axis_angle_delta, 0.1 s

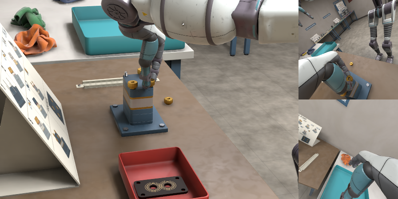R 545 -429 444, 0 0 -100, 100 0 0, 119, tips 21 -14 152, 30 130 154, 6 130 155. L 680 197 134, 2 0 -100, 45 89 0, 8, tips 21 -37 153, 24 -76 154, 8 -55 80. Camera 837 1342 585, -12 -91 -40, -99 13 1

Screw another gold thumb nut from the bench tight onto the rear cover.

right position: 0.0 0.0 0.0; rotation: 0.88 -0.47 0.05 0.1
left position: -0.2 -0.2 0.0; rotation: 0.04 0.04 -1.00 19.0; gripper: 0.0; thumb: 0.0 -0.5 -0.1; index: 0.0 0.3 -0.1; middle: 0.0 -0.1 0.0
